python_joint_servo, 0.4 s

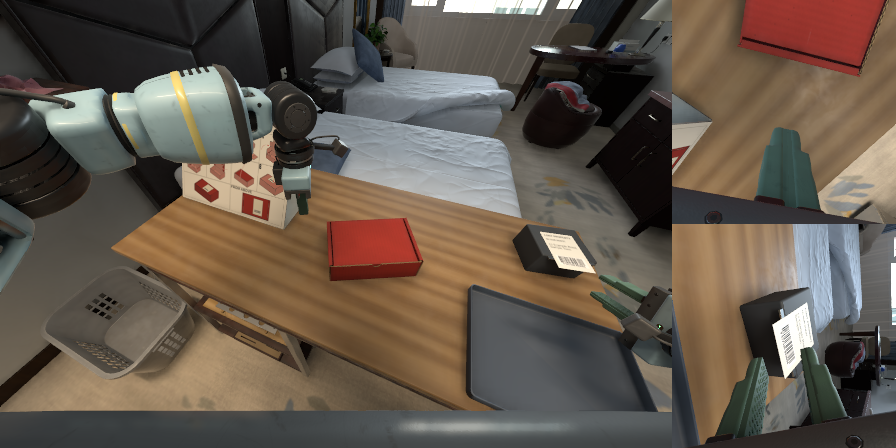R joints 134 124 -129 134 18 -30 -35, 387 -518 131, 88 -15 -45, 45 -6 89, 28. L joints 127 18 -101 80 103 -85 -25, 555 73 185, -1 0 -100, -100 -7 1, 0. Torso joints 422. Base. Head 0 47. Camera 185 0 529, 68 0 -73, 0 -100 0
right.servo_j([2.346, 2.173, -2.251, 2.342, 0.315, -0.523, -0.611])
right.gripper.move(0.028)
left.servo_j([2.212, 0.310, -1.764, 1.392, 1.794, -1.481, -0.444])
left.gripper.move(0.000)
torso.move(0.422)
base.move(0.000, 0.000, 0.000)
head.move(0.000, 0.819)

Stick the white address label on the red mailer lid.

right.servo_j([2.542, 2.259, -2.440, 2.187, 0.136, -0.364, -0.587])
left.servo_j([2.211, 0.309, -1.764, 1.389, 1.794, -1.481, -0.445])
